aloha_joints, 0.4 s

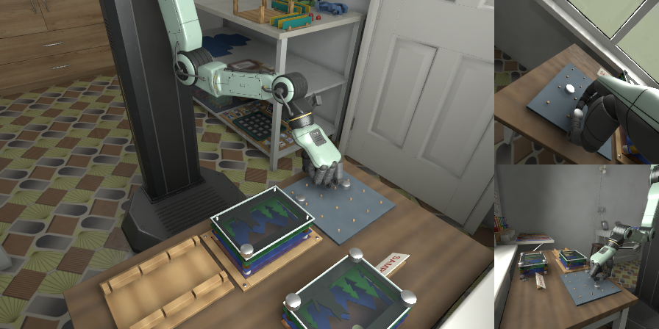R joints -17 8 93 -10 -66 16, 618 150 730, 0 0 -100, 100 4 0, 9, tips 22 36 128, 24 75 130, 8 54 76, -13 50 69. Torso joints 614. Base. Camera 1057 -388 1304, -65 45 -61, 57 82 1
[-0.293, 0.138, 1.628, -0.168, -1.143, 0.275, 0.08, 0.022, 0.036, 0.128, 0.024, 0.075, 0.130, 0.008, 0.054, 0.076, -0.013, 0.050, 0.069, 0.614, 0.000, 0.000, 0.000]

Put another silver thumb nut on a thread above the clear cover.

[-0.184, 0.142, 1.697, 0.046, -1.196, -0.079, 0.00, 0.023, 0.041, 0.127, 0.025, 0.068, 0.127, 0.008, 0.054, 0.076, -0.013, 0.052, 0.068, 0.614, 0.000, 0.000, 0.000]
